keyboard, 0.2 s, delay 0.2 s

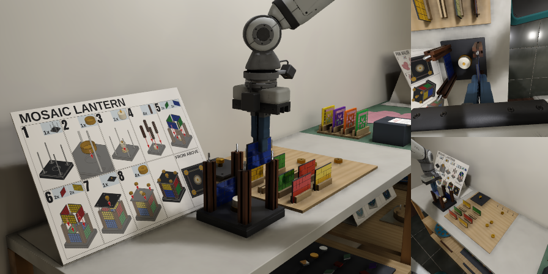R 107 248 906, 0 100 0, 74 0 -67, 3. Camera 423, -1 24 97, 100 2 0

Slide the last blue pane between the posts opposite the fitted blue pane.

> f10 x3
